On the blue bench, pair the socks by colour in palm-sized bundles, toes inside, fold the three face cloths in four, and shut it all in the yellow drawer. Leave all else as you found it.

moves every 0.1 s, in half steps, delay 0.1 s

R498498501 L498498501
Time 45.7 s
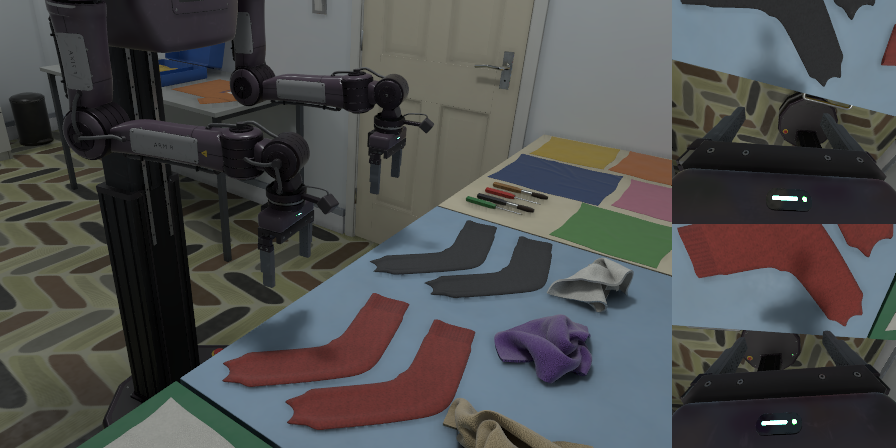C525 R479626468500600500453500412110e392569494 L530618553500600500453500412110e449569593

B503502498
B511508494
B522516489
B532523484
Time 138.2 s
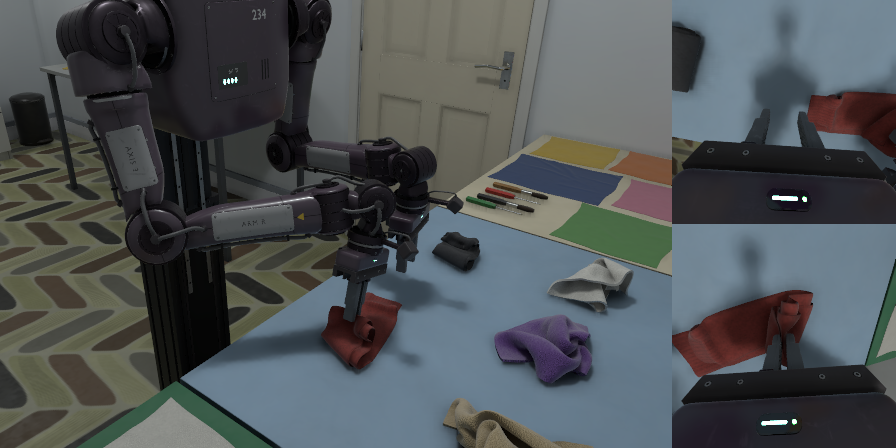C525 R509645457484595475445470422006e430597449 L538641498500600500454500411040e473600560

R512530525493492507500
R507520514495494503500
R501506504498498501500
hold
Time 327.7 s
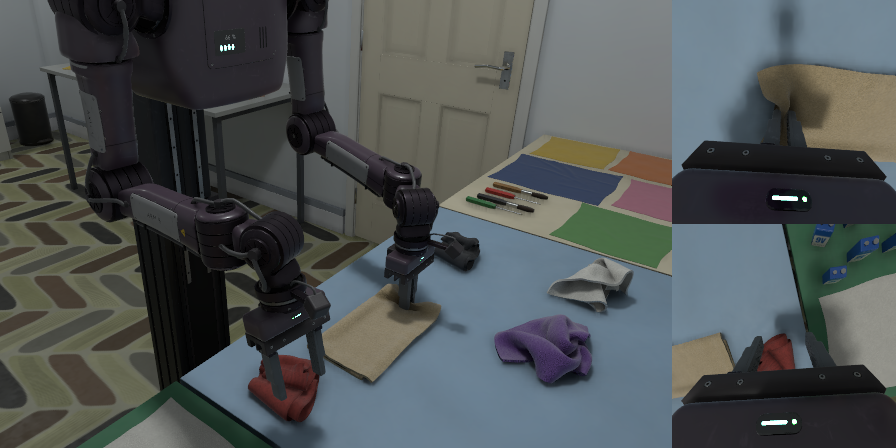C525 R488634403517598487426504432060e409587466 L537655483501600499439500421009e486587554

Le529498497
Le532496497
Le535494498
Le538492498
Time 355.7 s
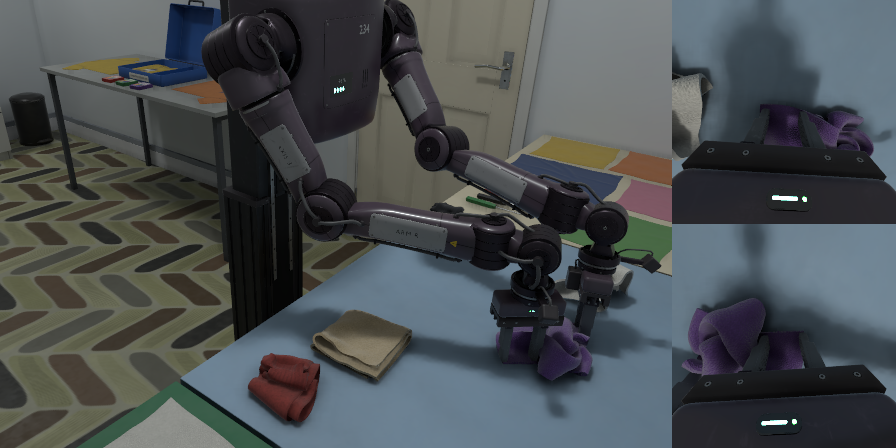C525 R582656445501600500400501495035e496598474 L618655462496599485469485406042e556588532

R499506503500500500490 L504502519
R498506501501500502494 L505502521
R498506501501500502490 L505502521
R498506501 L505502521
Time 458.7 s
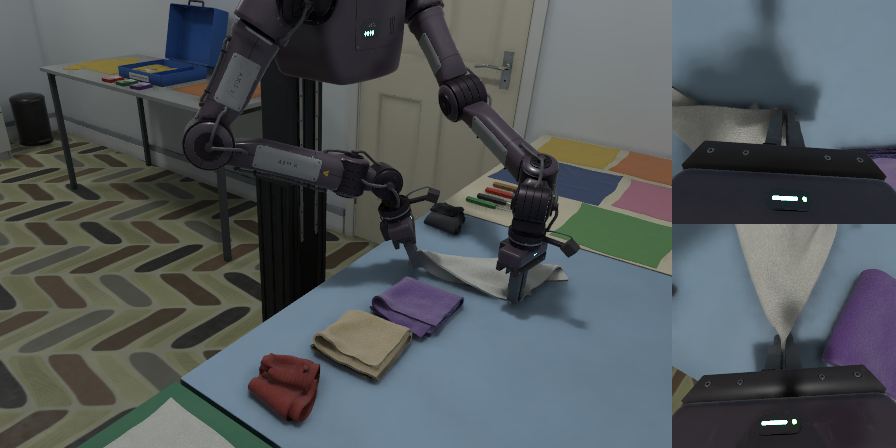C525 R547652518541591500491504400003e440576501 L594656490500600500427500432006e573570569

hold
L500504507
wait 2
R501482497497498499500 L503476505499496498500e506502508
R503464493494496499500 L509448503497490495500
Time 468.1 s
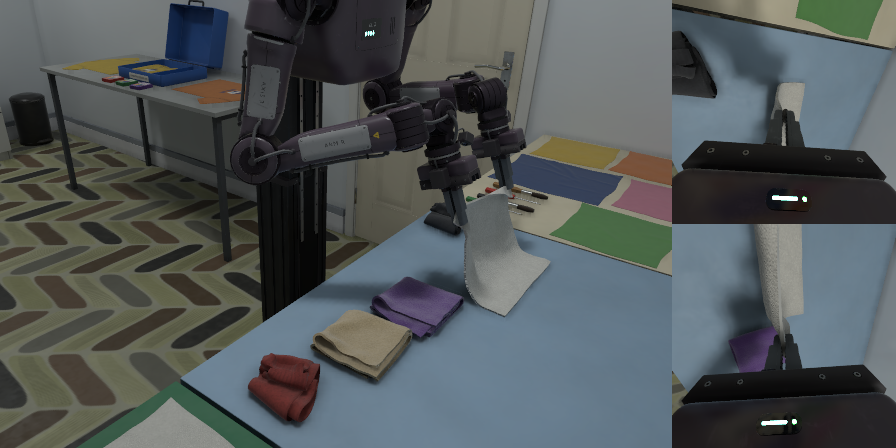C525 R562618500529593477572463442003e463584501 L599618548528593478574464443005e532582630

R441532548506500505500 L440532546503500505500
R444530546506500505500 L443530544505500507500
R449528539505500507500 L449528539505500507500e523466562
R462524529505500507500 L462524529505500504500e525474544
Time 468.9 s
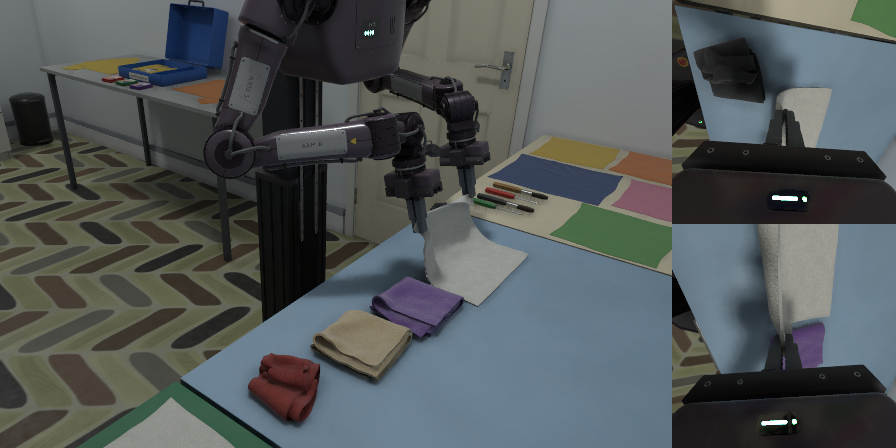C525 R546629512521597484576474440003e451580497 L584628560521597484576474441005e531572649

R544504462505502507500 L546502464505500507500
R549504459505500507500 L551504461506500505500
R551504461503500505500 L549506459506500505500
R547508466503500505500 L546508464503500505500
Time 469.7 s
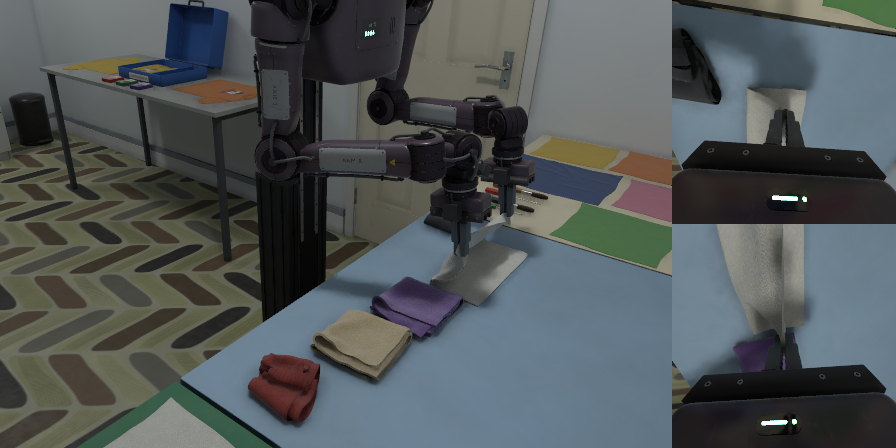C525 R566634496511599491577486438003e473587514 L603634544511599491578486439005e535586614

R537530470503500505500 L537532472503498505500
R522518483 L520518484
R504504495 L505504497500500500500
R494498502500500500500
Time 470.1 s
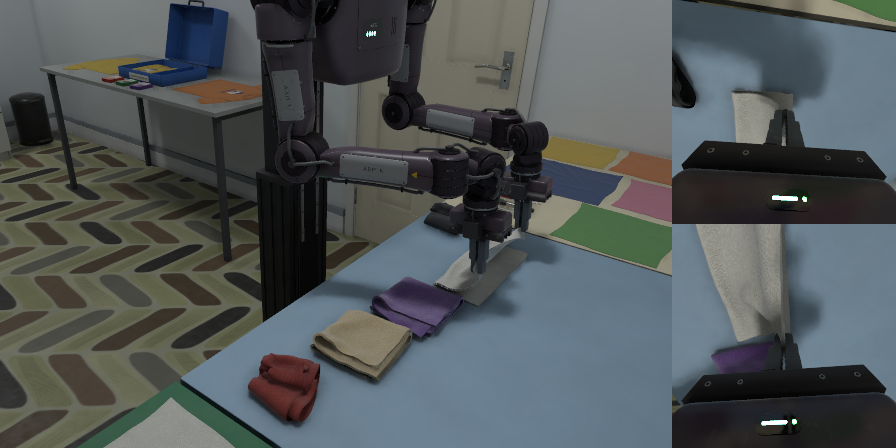C525 R573640491508599493578490438003e483586510 L610640539508599494579490439005e544587607

hold
hold
hold
hold
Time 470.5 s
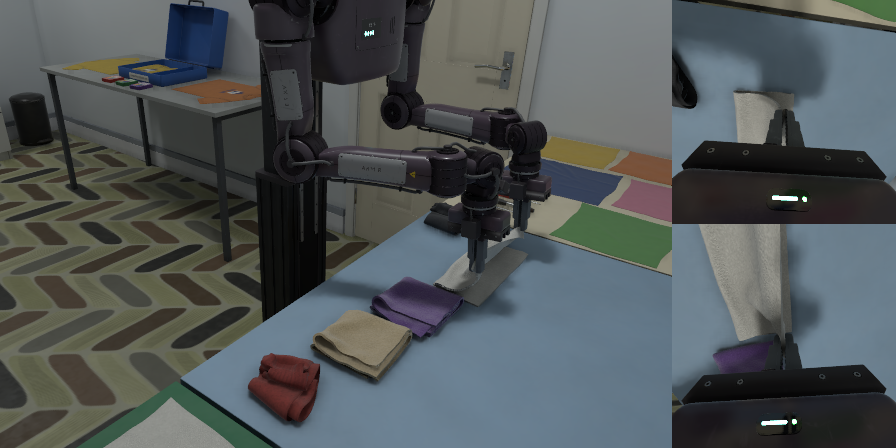C525 R573639491508599493578490438003e483586510 L610639540508599493579489439005e543587607

R500498500 L499498498
R499498498
hold
R498500501 L498500501
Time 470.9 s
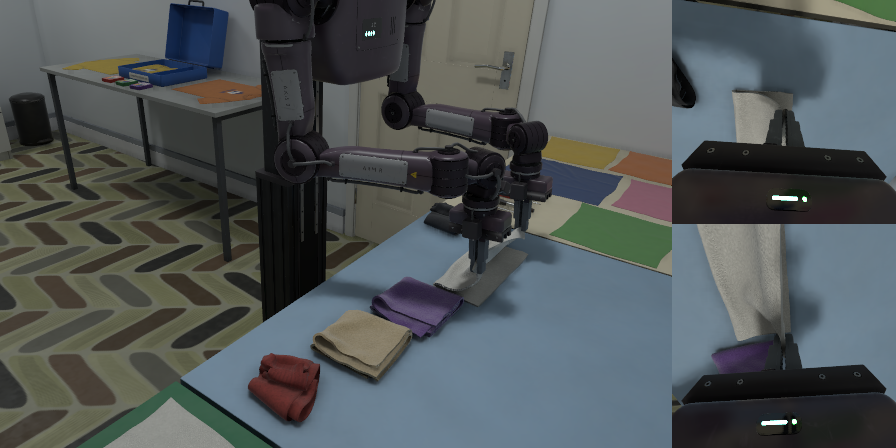C525 R573639491508599493578490438003e483586510 L610639539508599493579489439005e544587607

hold
hold
R504470495497500495500 L507470495497500495500
R511444488493500490500 L513444491493500490500
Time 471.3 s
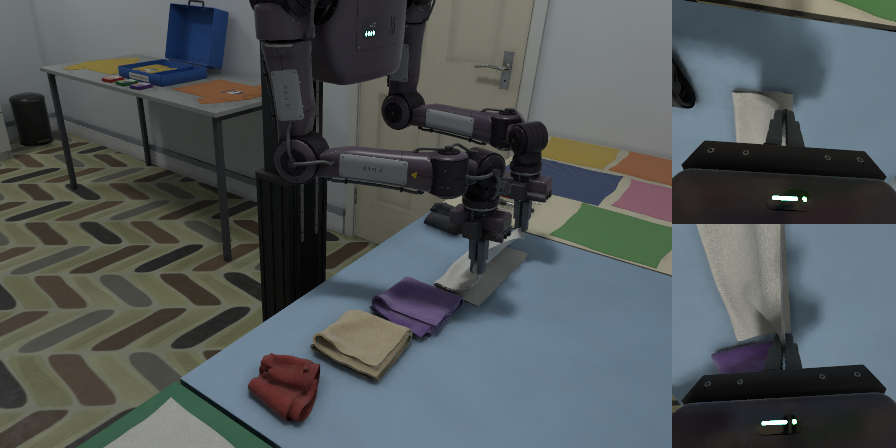C525 R573639491508599493578489438003e483586510 L610639539509599493579489439005e544587607

R514436485492500488500 L515436490492500488500
R515440487492500488500 L517438486493500490500
R520440484492500491500 L522440483492500491500
R524442481492500491500 L524444481492500491500
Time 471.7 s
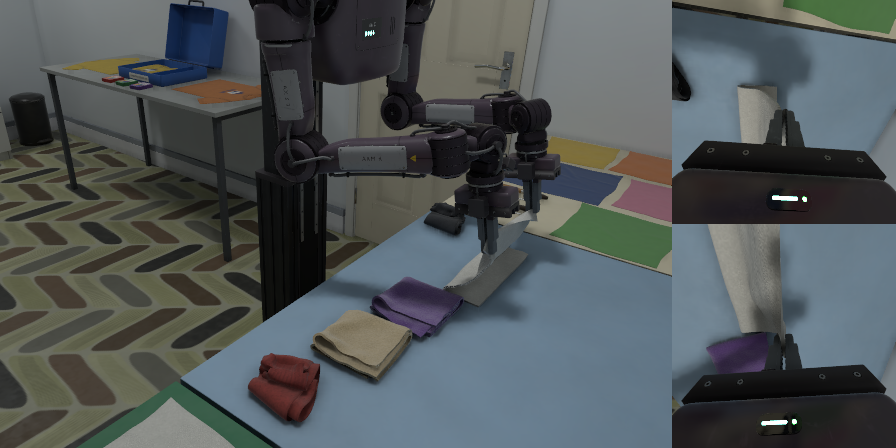C525 R577625488517598487576479439003e483586511 L615625536517598487577479440005e543587606

R527444479493500490500 L525444480492500488500
R526446477493500490500 L529444478492500488500
R527444476490500490500 L529446478493500490500e523498470
R529446475490500490500 L529446475493500490500
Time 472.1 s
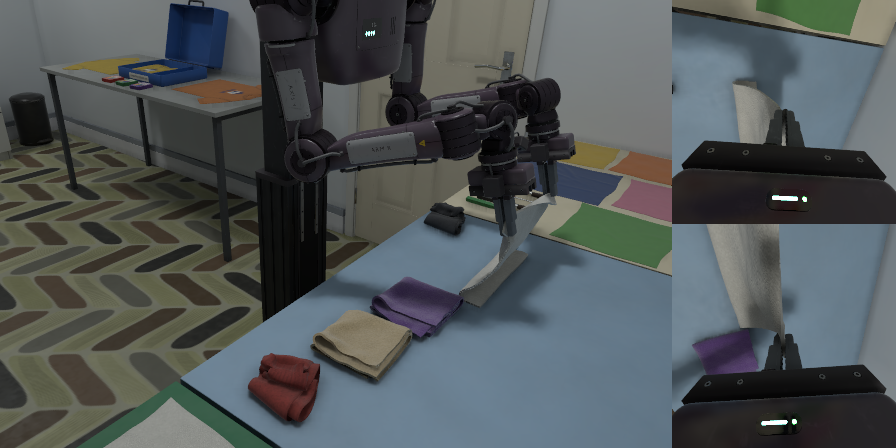C525 R583613483524595482575470441003e488585510 L621613531524595481575469442005e546587602

R532448473492500488500 L532448473493500490500
R534448472493500490500 L534448472492500491500
R534448472493500490500 L535448473492500491500
R535448473493500490500 L535450473493500490500
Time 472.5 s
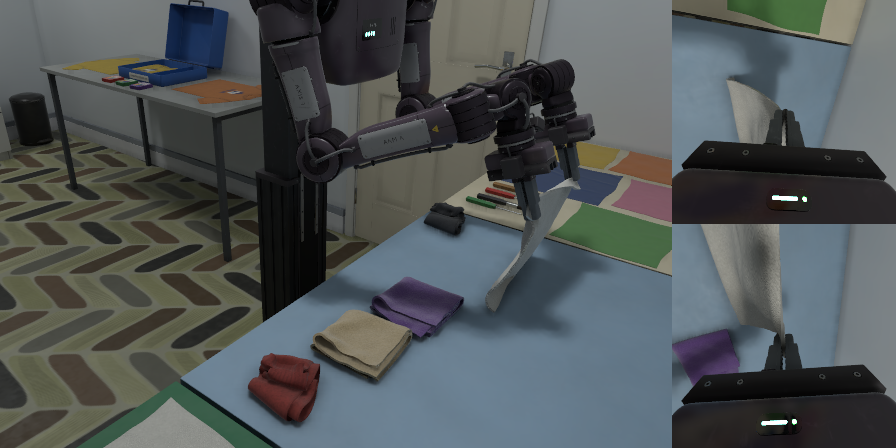C525 R591601477531592476572461443003e494584505 L629601525531592476573461444005e552586595

R535450473493500493500 L535450473493500490500
R537450470493500493500 L537450470494500492500
R539450468493500490500 L539450468494500492500
R541452467493500490500 L541452467493500490500
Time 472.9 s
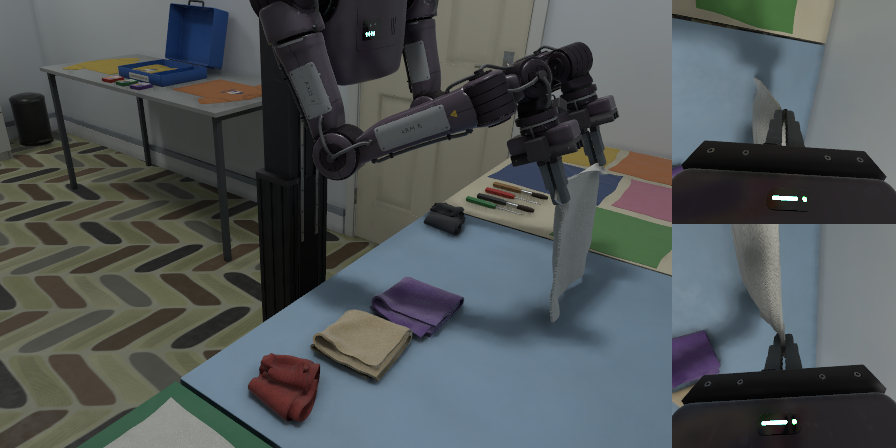C525 R600590470537589471569454445003e502580500 L637590519537589472570454446005e559583590

R540452466494500492500 L542452466493500490500
R539454468494500492500 L539454468493500493500
R524472481 L522472483
L505490497
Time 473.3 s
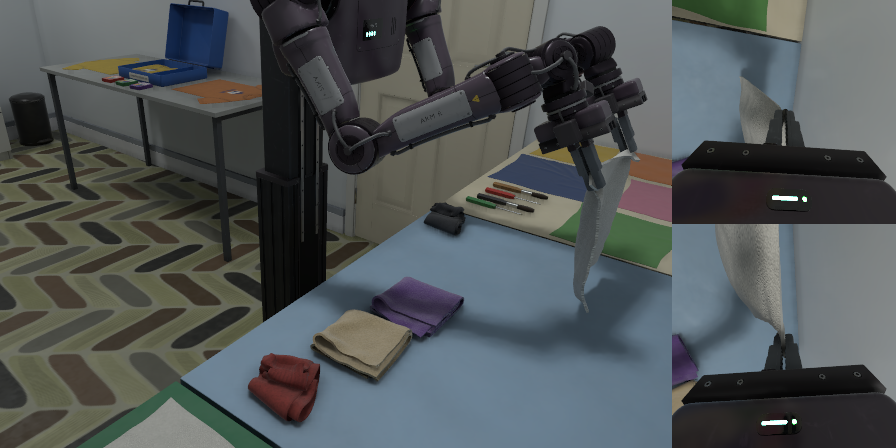C525 R609581463542585468566447447003e509575494 L647581511541585468568448448005e569579584

R497496502499500498500 L497496502499500498500
hold
R496498501
L500500500
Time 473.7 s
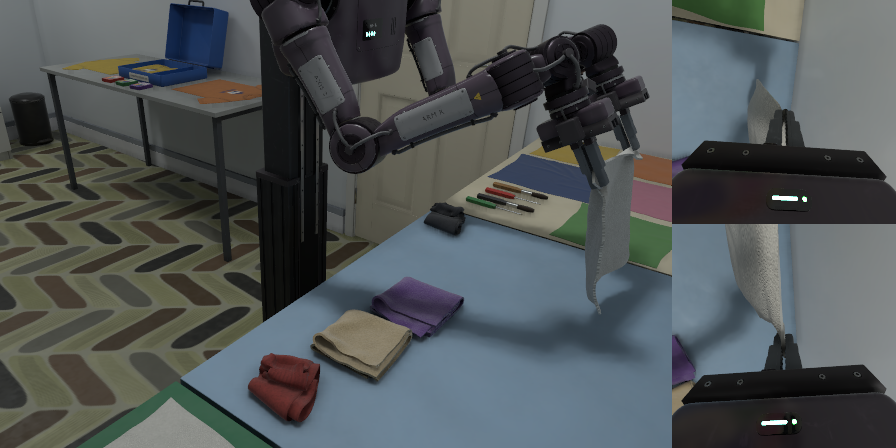C525 R609580463542585468566447447003e510574493 L647580511542585467567447448005e569579584

hold
hold
hold
hold
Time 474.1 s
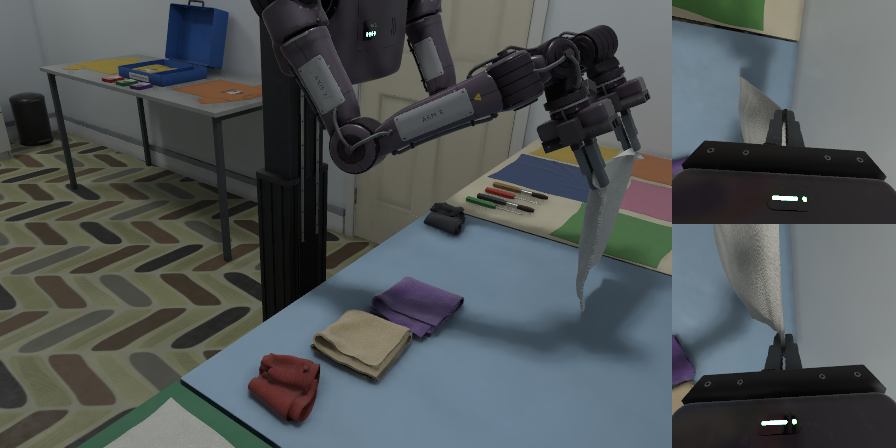C525 R610581463542585468566447447003e510574493 L647581511542585467567447448005e569579584

hold
hold
hold
hold
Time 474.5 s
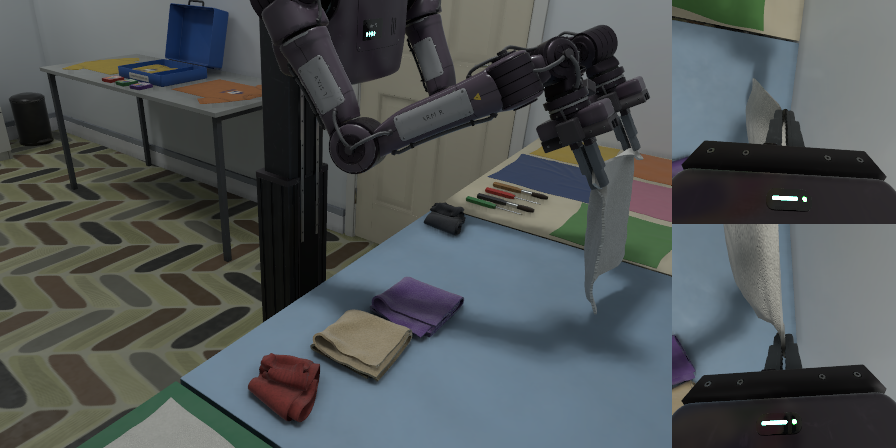C525 R609581463542585468566447447003e510574493 L647581511542585467567447448005e569579584

hold
hold
hold
hold
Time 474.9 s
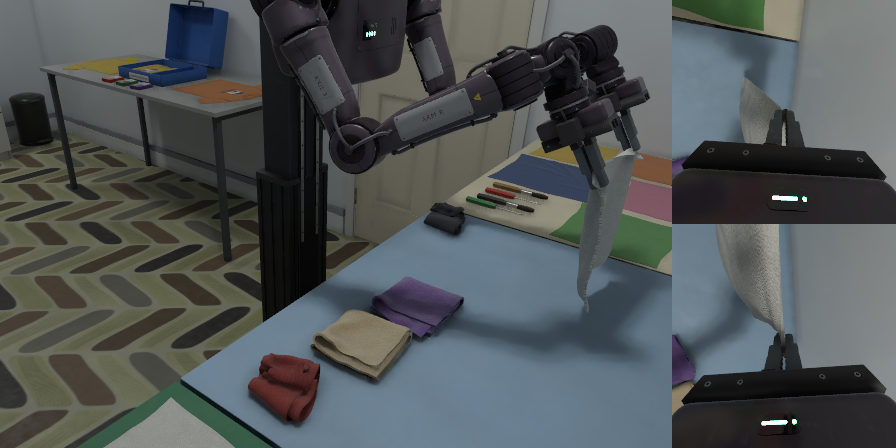C525 R609581463542585468566447447003e510574493 L647581511542585467567447448005e569579584

hold
hold
hold
hold
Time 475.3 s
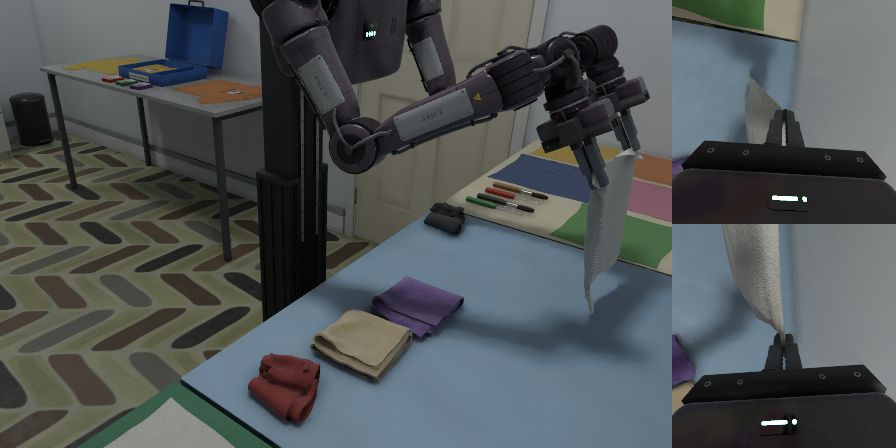C525 R609581463542585468566447447003e510574493 L647581511542585467567447448005e569579584

hold
hold
hold
hold
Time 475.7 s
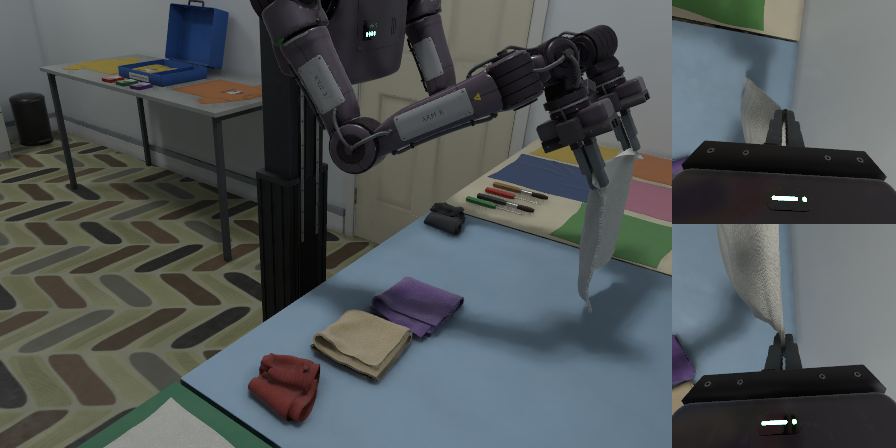C525 R609581463542585468566447447003e510574493 L647581511542585467567447448005e569579584

hold
hold
hold
hold
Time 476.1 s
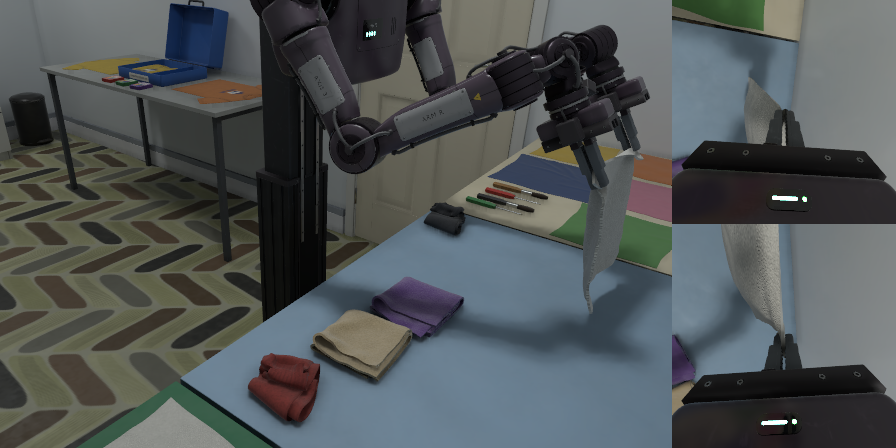C525 R609581463542585468566447447003e510574493 L647581511542585467567447448005e569579584

hold
hold
hold
R475512520 L475510520
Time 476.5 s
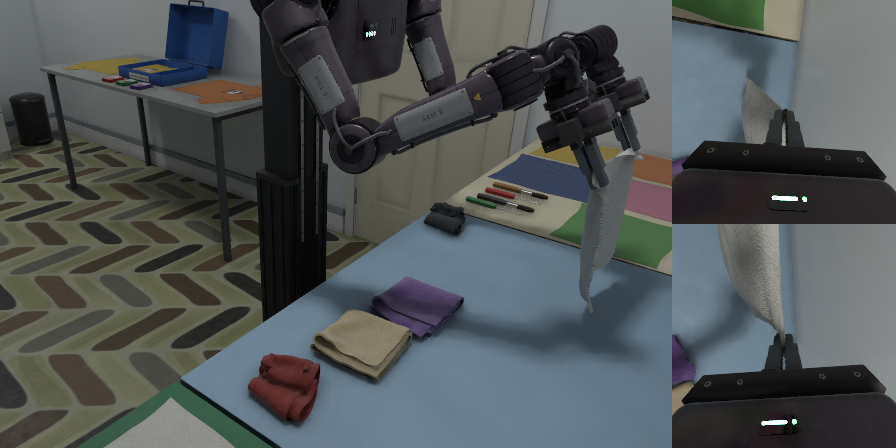C525 R609581463542585468566447447003e510574493 L647581511542585467567447448005e569579584

R453524537501500502500 L453524537501500502500
R443528544 L441528545
R443528544501500502500 L443526544503500501500
R444532543502500503500 L444532543504500502500e456514535
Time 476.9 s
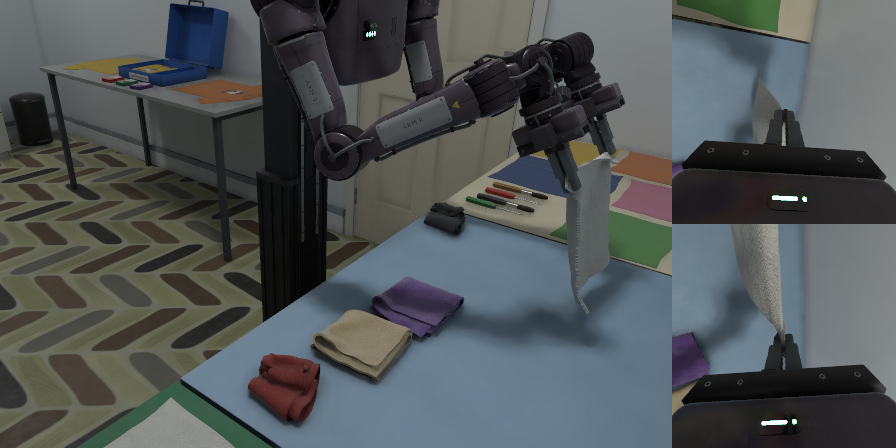C525 R600586470541585468567448447003e502579497 L637586519541585468568448448005e561583590

R446534542502500503500e458518527 L446534542502500503500
R447534539503500505500e458518527 L448534541503500505500
R448532538e454516522 L449532539503500505500
R453530537504500502500e457510515 L452530536502500503500
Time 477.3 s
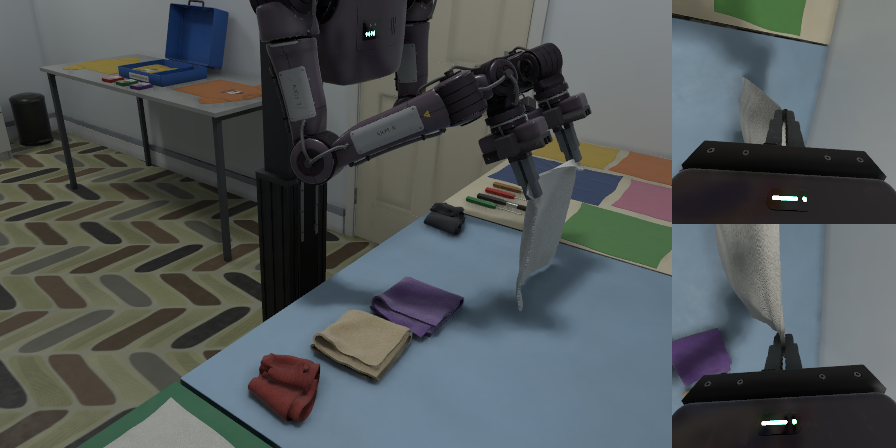C525 R588593479539587470568451446003e491584503 L626593528539587470569451447005e550586599

R457530532505500504500e459506511 L457530532502500503500
R462530529503500505500e463504506 L463530530503500505500
R465530527502500503500e468504503 L466530528503500505500
R466528525502500503500e468504503 L466528525504500502500
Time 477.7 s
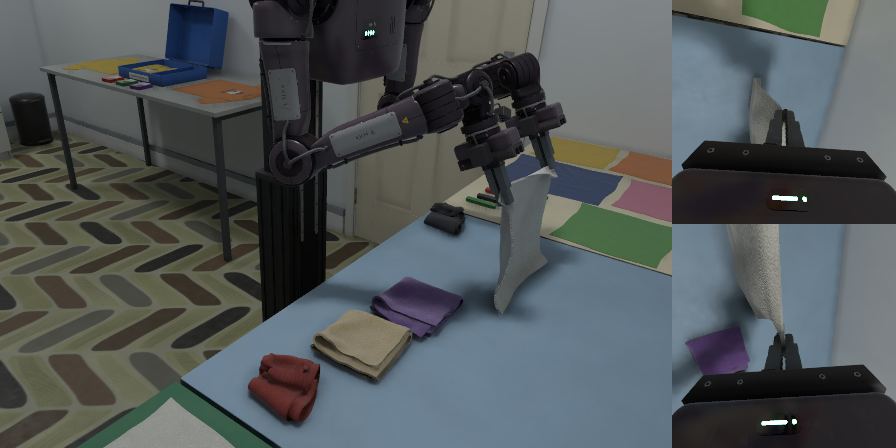C525 R579600486537589472569454445003e481586505 L616600535536589471570454446005e541587608

R465528527503500505500e466502499 L465528527504500502500
R464530529503500505500e464500500 L463530528503500505500
R463532530503500505500 L462532529503500505500
R463532528505500504500 L463534530503500505500
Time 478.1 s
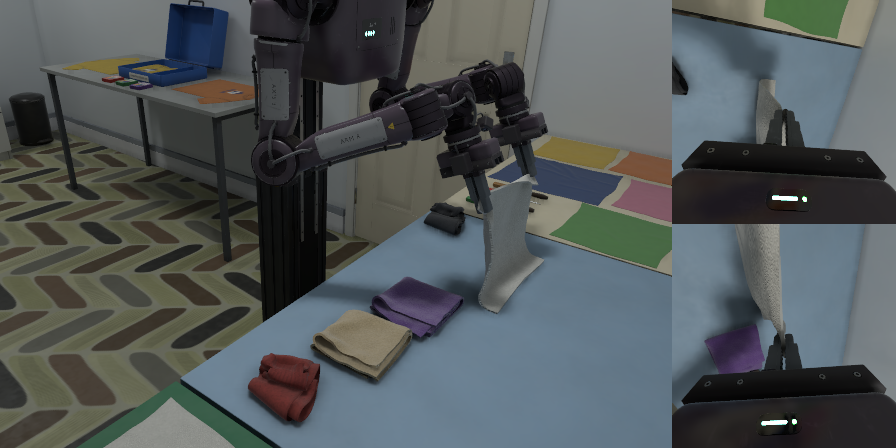C525 R571607492534590474571457444003e473586505 L609607541534590474572457445005e536586617

R463534528505500504500 L464534529503500505500
R462534529503500505500 L462534529503500505500
R462534529503500505500 L462532529503500505500
R460534530505500507500 L461532532505500507500
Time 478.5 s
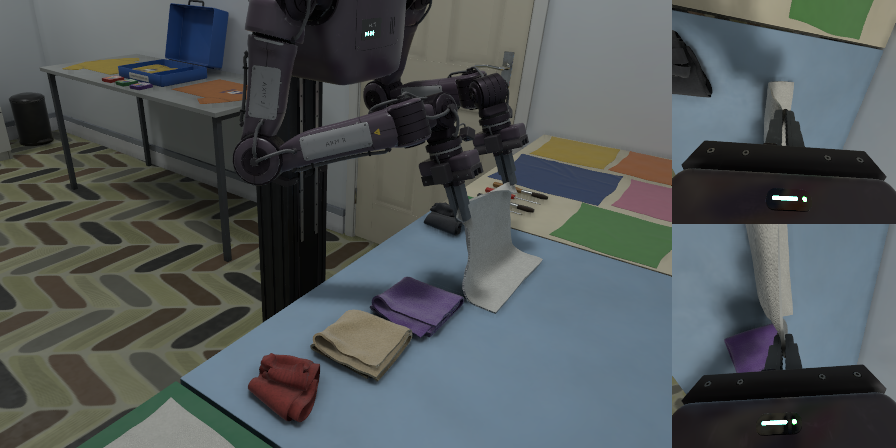C525 R563615498531592476572461442003e464585502 L601615547530592476573461444005e533583628

R461534532506500508500 L461534532507500507500
R459532533507500507500 L458532531507500507500
R458532531507500507500 L458532531505500507500
R458532531505500507500 L458532534505500507500
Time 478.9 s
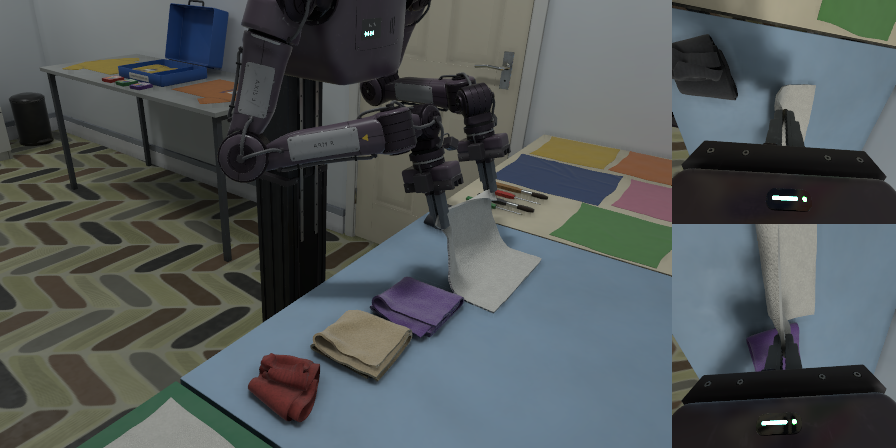C525 R554622505526595480574468441003e457583501 L592622554526595480575468442005e531579638

R460530530505500507500 L461530532505500507500
R475518520 L476516519503500505500
L492504506
L497500499
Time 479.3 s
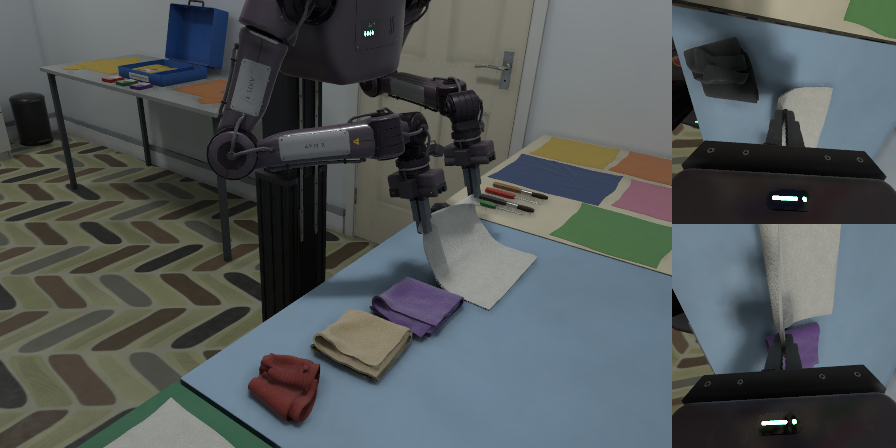C525 R548628510522596483575472440003e452581498 L586627559522596483576472441005e530575645

hold
hold
hold
R497498502 L497498502
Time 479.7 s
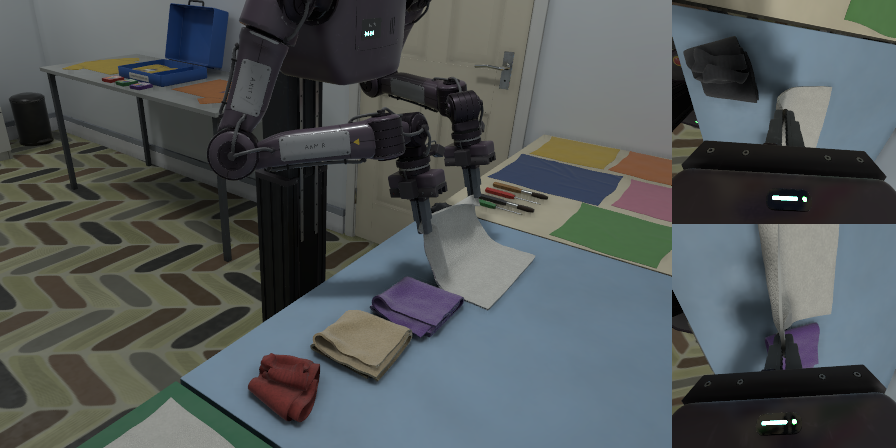C525 R548628510522596483575472440003e452581498 L586628558522596483576473441005e530575645

R497498502 L497498502
L497498502
hold
hold
R522508483503500505500 L523508484504500502500
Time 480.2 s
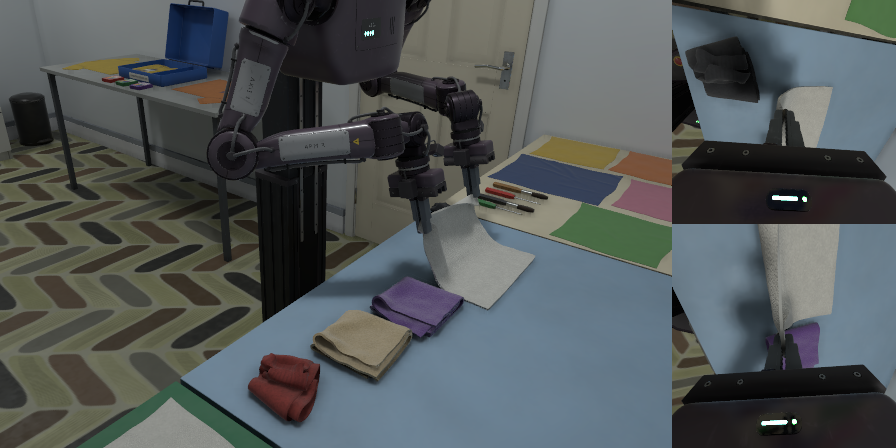C525 R548627510522596483575472440003e452581498 L585627559522596483576472441005e529574645

R544516465506500508500 L545518467507500507500
R550522463508500509500 L551522461507498510500
R546522464508500509500 L546522464507500510500
R537522470506500508500 L538524471507500507500
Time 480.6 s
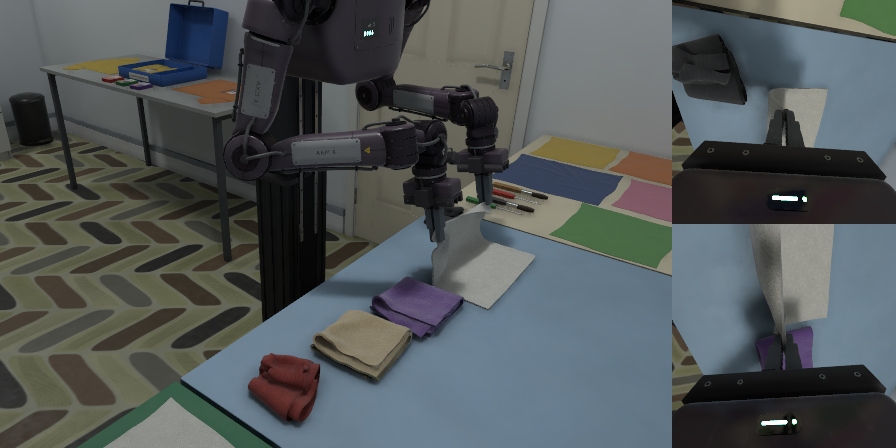C525 R556631504517598487576478439003e461585509 L593631553517598486578478441005e528582629

R534522475505500507500 L532524473506500505500
R530524477505500507500 L530524477505500507500
R529526478505500507500 L529524478505500507500
R526528477505500507500 L525528480506500505500
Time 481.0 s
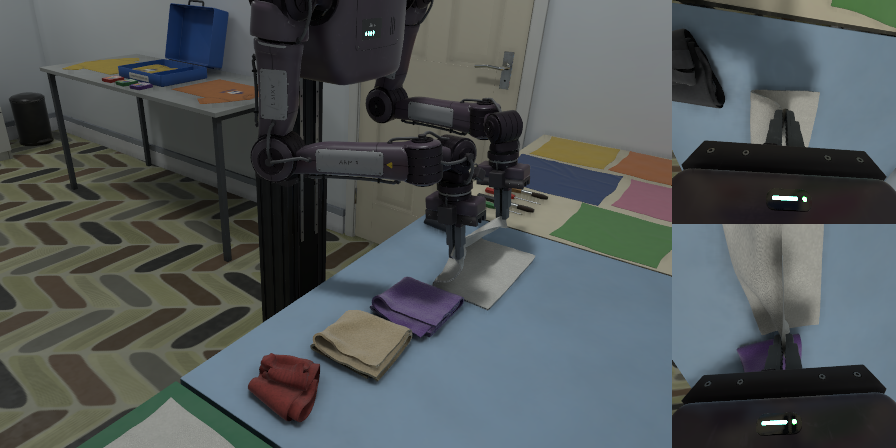C525 R564637498511599492577486438003e473587513 L602637547511599491578486440005e535586616

R521528481503500505500 L521528481506500505500
R510516490502500503500 L512516489502500503500
hold
R497496502
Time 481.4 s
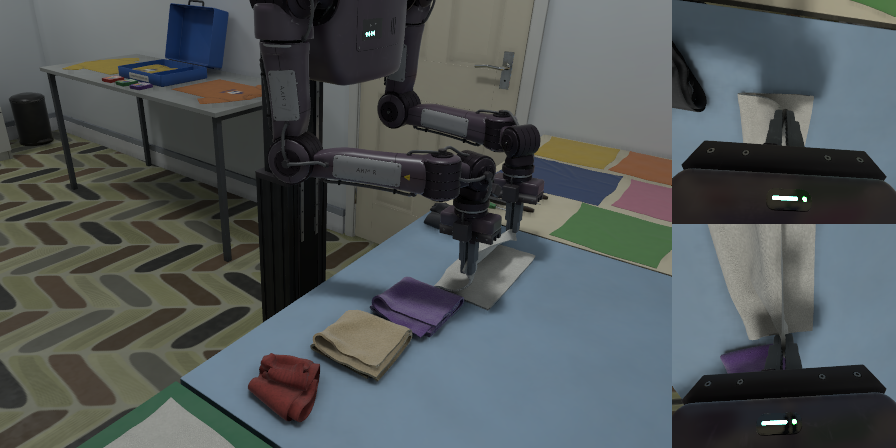C525 R569642494506600495578492438003e480586511 L607642542507600495579492439005e541587610

hold
hold
hold
R502518499505500504500 L512520492503500505500
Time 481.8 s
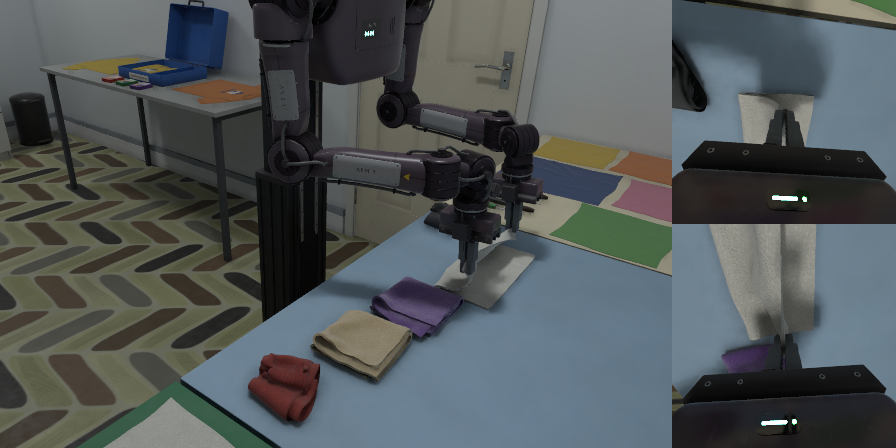C525 R569642494507600494578491438003e480586511 L606642543507600494579491439005e541587610

R503536498507500507500 L522540483507500510500
R505540494506500508500 L524544481508500509500
R507534493506500508511 L517538489506500505510
R503518498 L507520495
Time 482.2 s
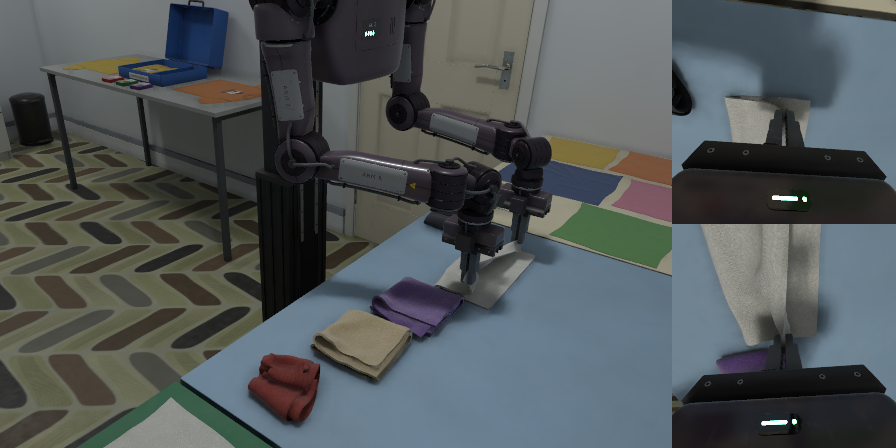C525 R570649493502600498578497438003e484586509 L610649540501600499579498439005e548587604

R498504501 L500504500500500500500
L497496502
R497498499500500500525 L497496499500500500521
R501498497
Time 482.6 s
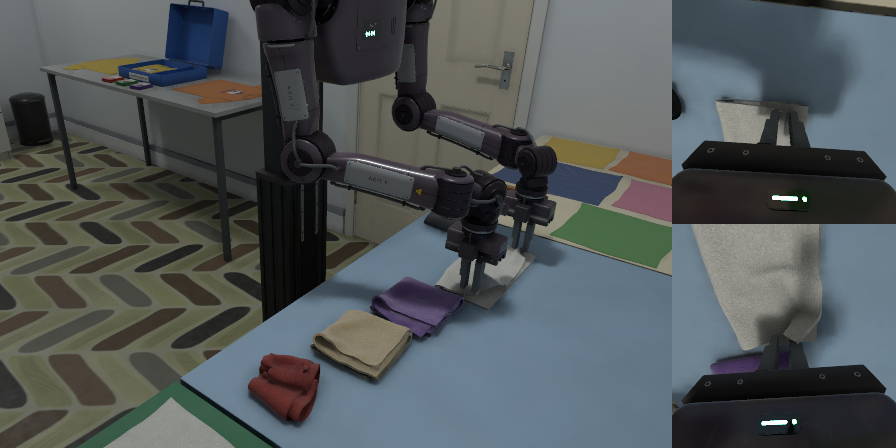C525 R571651493500600500578500438014e486586508 L611652539500600500579500439015e550587603

R503496498500500500513 L502496496500500500510
R502484499 L501484497
R500468500 L497470499500500500503
R501456504 L496460501
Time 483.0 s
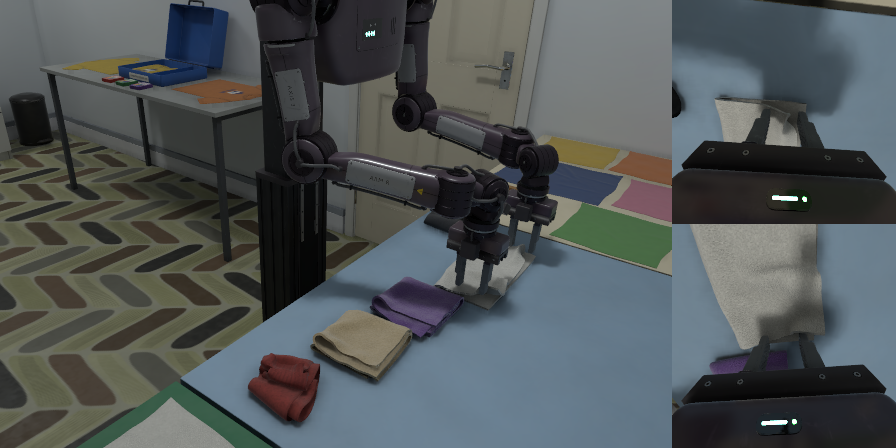C525 R571650492500600500578500438042e487586509 L612651538500600500579500439039e550587602

R502452506 L496458501
R507456510 L496464498
R515464514 L495472496
R525470519 L493478493
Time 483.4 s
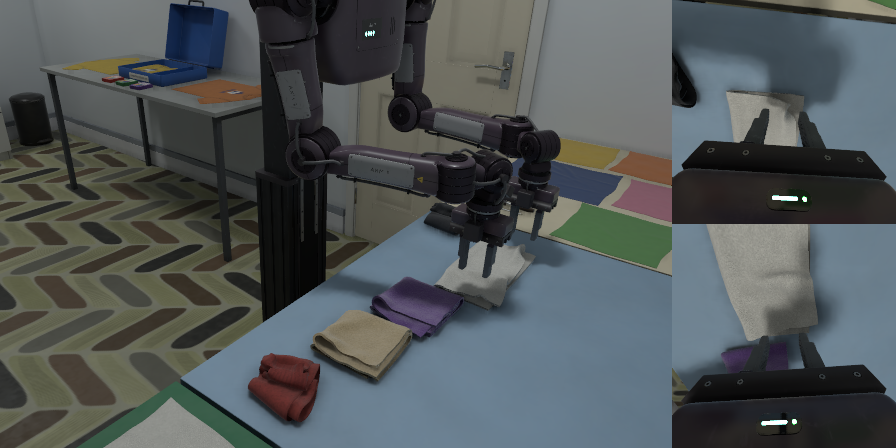C525 R572640494500600500578500438042e489586515 L611642538500600500579500439042e547587600

R531474525 L493484493
R520484518 L495490496
R505494507
hold
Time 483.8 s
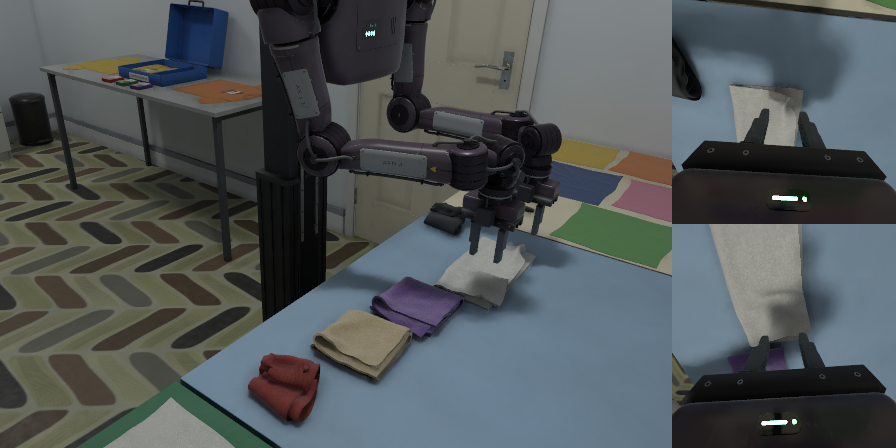C525 R578635498500600500578500438042e494584517 L610639537500600500579500439042e546587599

hold
hold
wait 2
R497500499
hold
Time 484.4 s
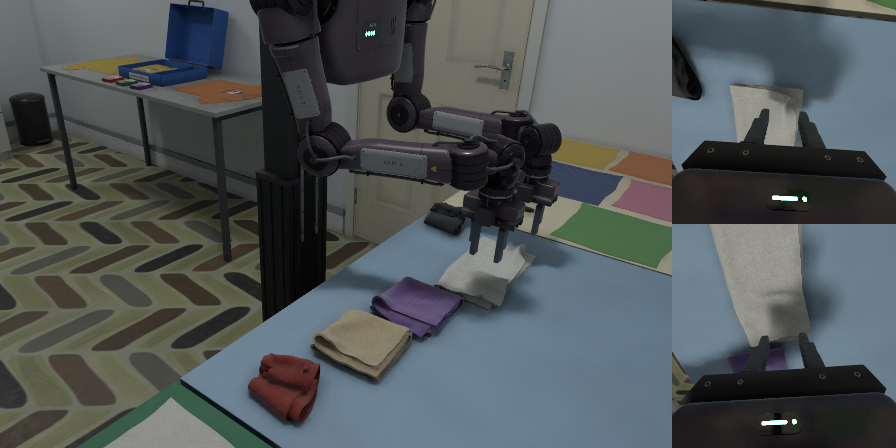C525 R578635498500600500578500438042e494584517 L610639537500600500579500439042e546587599

hold
hold
R506506491 L497500502500514500500e503498491
R515514483 L492500503500526500500
R519518478 L492502503500530500500
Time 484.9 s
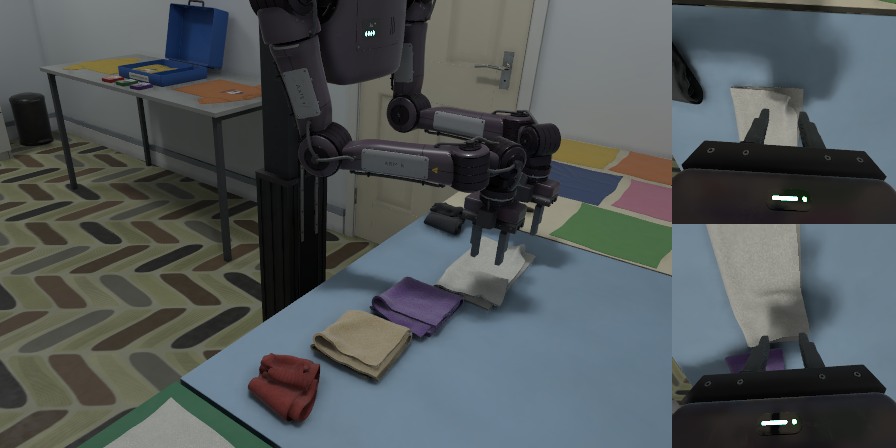C525 R579636496500600500578500438042e494584516 L610639537500600500574500433042e546586598

R517518479 L491502504500532500500
R517516479 L492500506500532500500
R517514479 L492500506500532500503
R517516479 L492500506500532500500
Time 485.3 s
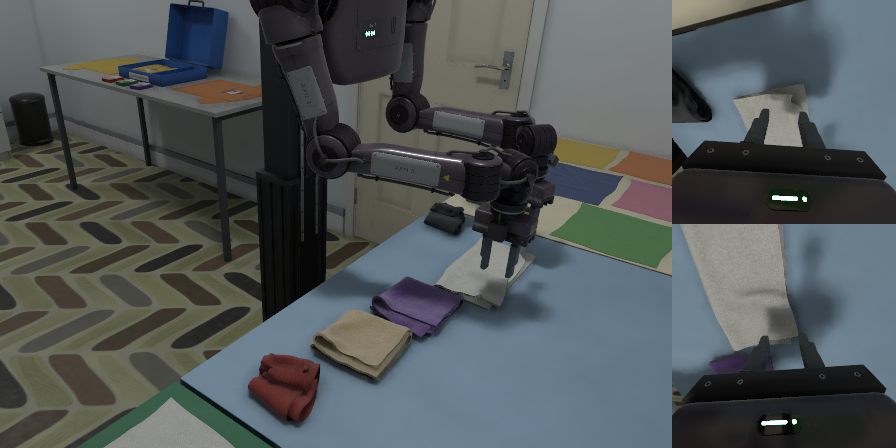C525 R583640491500600500578500438042e498583510 L609639538500600500556500417042e546586599

R515516480 L492500503498530501500
R513516484 L492502503500530500500
R511518488 L491504504500530500500
R509518489 L492502506500530500500
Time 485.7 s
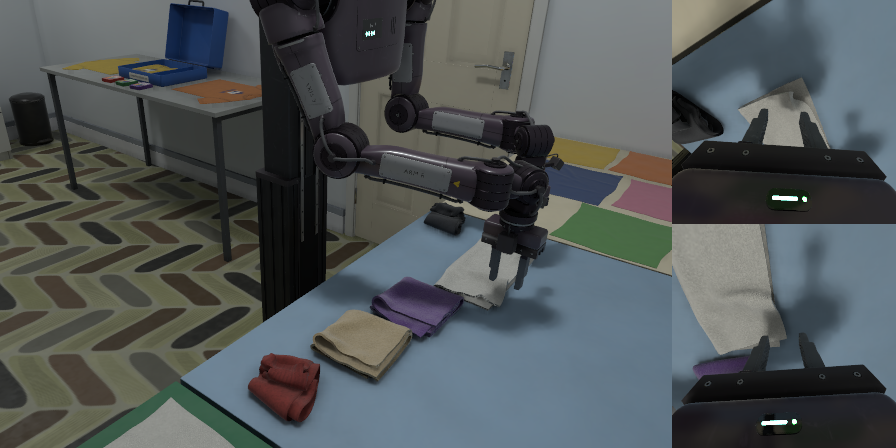C525 R587645487500600500578500438042e502581505 L607640539500600500535500406045e545586599

R509516489 L492502506500530500500
R509518489 L493502505500530500500
R507518488 L493502505500530500500
R508516487 L492502503500530500500
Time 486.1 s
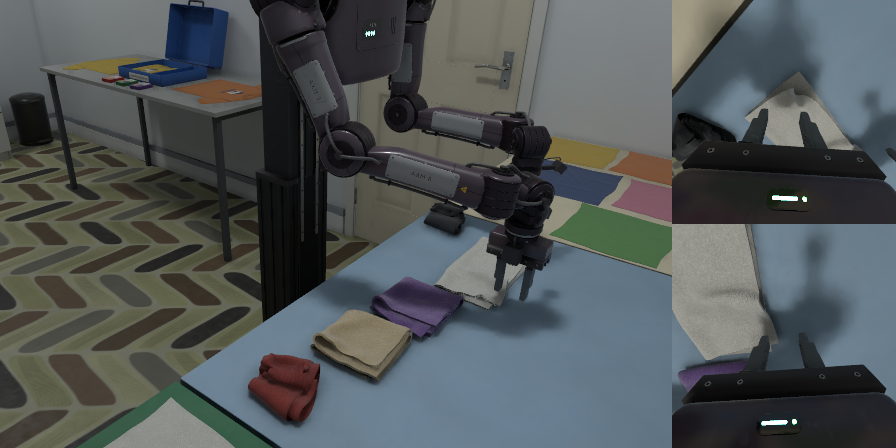C525 R590649485500600500578500438042e505579501 L606641539500600500512500401045e544587599

R508518490 L491502504500530500500e506498491
R504528495 L493502505500530500500
R499534498 L495502503500530500500
R497522499 L495502503500528500500
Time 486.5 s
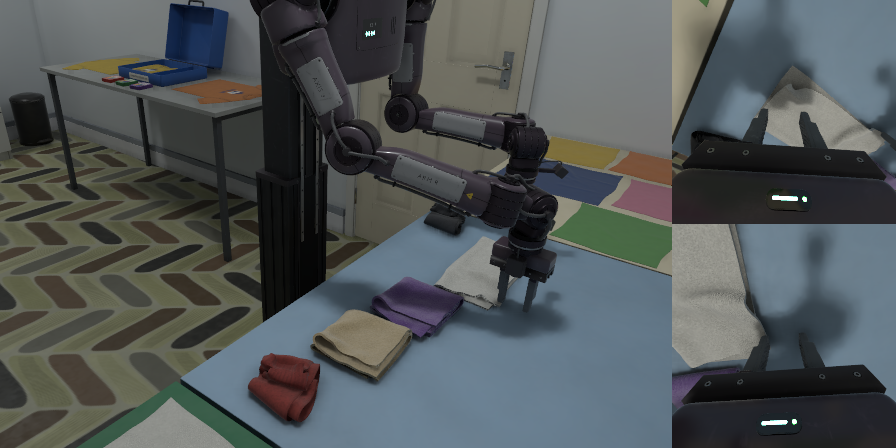C525 R591655483500600500578500438042e508577498 L605642540500600500488500401045e545586598

R497506499 L495502503500526500500
R492506496 L497504502500526500500
R487506492 L497504499500528500500
R483506490 L496504501500528500500
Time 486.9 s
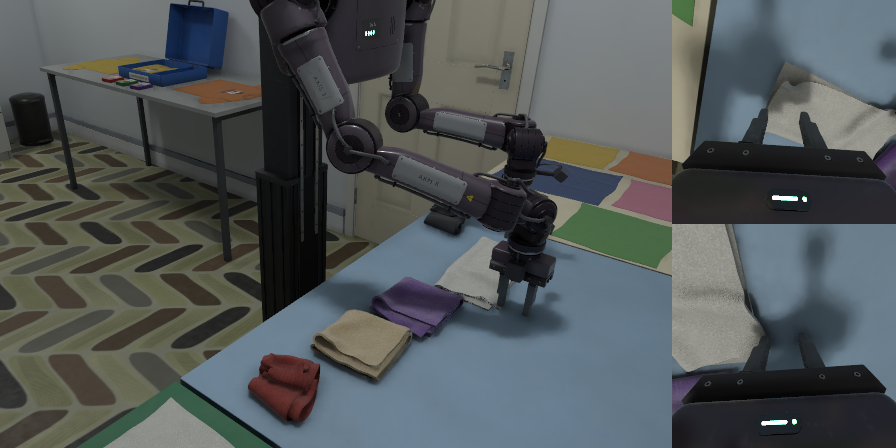C525 R591656482500600500578500438042e508576497 L604643541500600500467500406045e545586598

R483506490 L494502502500524500500
R485504493 L494500502500514500500
hold
hold
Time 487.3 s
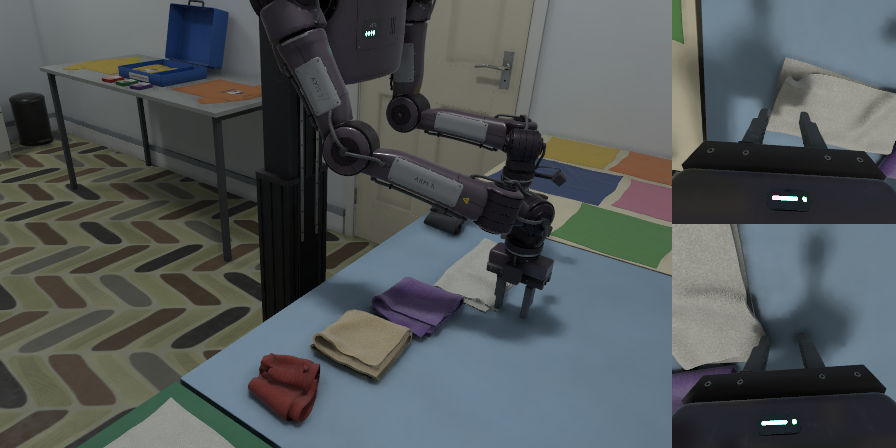C525 R589656480500600500578500438041e507577497 L603643541500600500454500411045e546586598

L500498500500500500500
hold
R493506500 L497500499500502500500
R489506495 L496502501500510500500
R485502493 L497502502500518500500
